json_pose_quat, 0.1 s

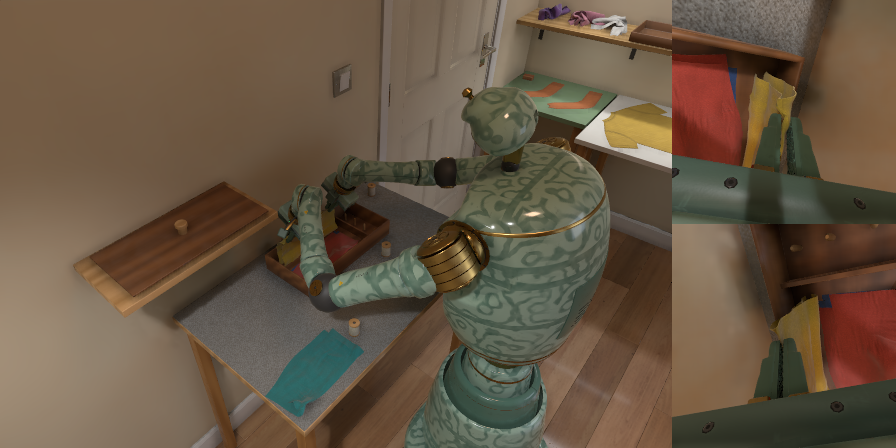R 645 -12 120, 48 0 -88, -88 0 -48, 2. L 646 176 117, 47 0 -88, 88 -1 47, 8. Base. Camera -255 926 1106, 53 -57 -63, -75 -67 -3
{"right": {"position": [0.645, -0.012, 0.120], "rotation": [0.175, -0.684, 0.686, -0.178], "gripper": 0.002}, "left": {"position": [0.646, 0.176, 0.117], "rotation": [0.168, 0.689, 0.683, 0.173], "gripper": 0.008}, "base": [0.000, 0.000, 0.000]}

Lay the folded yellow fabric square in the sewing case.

{"right": {"position": [0.633, -0.011, 0.105], "rotation": [0.169, -0.685, 0.687, -0.172], "gripper": 0.003}, "left": {"position": [0.634, 0.177, 0.102], "rotation": [0.163, 0.690, 0.685, 0.165], "gripper": 0.006}}
